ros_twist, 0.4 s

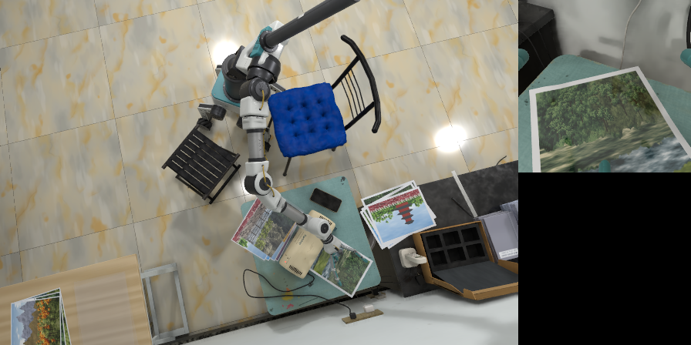R 866 -729 47, 73 -41 -55, -66 -62 -42, 175, tips 0 -96 200, 84 48 200, -81 47 200. Base. Camera 454 -799 1866, -9 19 -98, 93 36 -1

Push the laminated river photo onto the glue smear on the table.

twist: {linear: {x: 0.057, y: -0.012, z: 0.002}, angular: {x: 0.00, y: 0.00, z: 0.00}}
gripper: {position: 0.175}
thumb: {thumb_x: 0.000, thumb_y: 0.000, thumb_z: 0.000}
index: {index_x: 0.000, index_y: 0.000, index_z: 0.000}
middle: {middle_x: -0.007, middle_y: 0.004, middle_z: -0.002}
cmd_vel: {linear: {x: 0.000, y: 0.000}, angular: {z: 0.000}}
